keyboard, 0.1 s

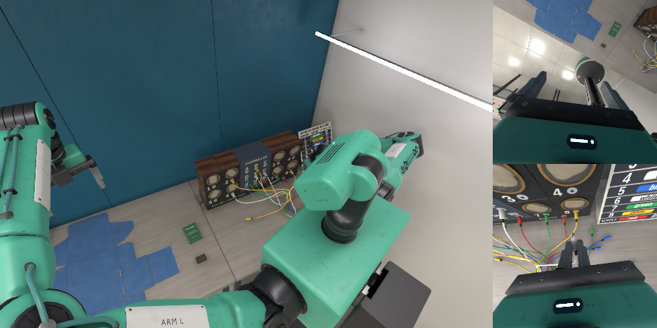R 344 1080 1070, -24 89 38, 85 0 53, 11. L -397 502 397, 0 100 0, 71 0 70, 110. Base. Camera 1283, 1 70 71, 100 -1 0

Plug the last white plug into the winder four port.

R> a7 f3 w14 e1 x11
